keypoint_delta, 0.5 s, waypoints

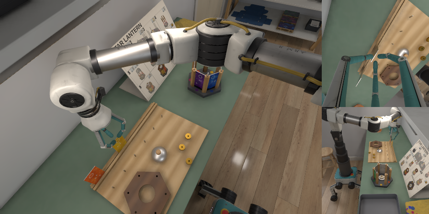R -216 567 228, 0 100 0, 85 0 -53, 16, tips 0 -15 199, 12 7 200, -12 7 199. Base. Camera 706, -7 85 52, 100 8 0

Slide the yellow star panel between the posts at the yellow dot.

R498528501497500502504500497t500500500i499500499m500500500 B500500500
